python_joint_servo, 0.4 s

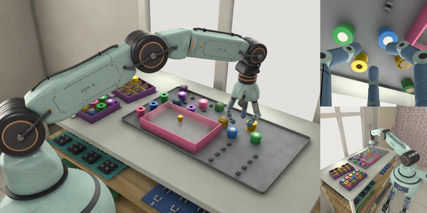R joints 115 67 43 8 74 -109, -316 -634 76, 0 0 -100, 99 -15 1, 44, tips 0 -30 147, 26 15 147, -26 15 147. Torso joints 266. Base. Camera -778 301 737, 57 -64 -52, -75 -66 -2
arm.servo_j([2.007, 1.165, 0.743, 0.141, 1.296, -1.901])
arm.gripper.move(0.044)
arm.move_thumb(0.000, -0.030, 0.147)
arm.move_index(0.026, 0.015, 0.147)
arm.move_middle(-0.026, 0.015, 0.147)
torso.move(0.266)
base.move(0.000, 0.000, 0.000)

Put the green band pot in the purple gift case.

arm.servo_j([2.002, 1.159, 0.752, 0.139, 1.291, -1.897])
arm.gripper.move(0.043)
arm.move_index(0.025, 0.015, 0.147)
arm.move_middle(-0.026, 0.014, 0.147)
base.move(-0.063, -0.002, 0.001)
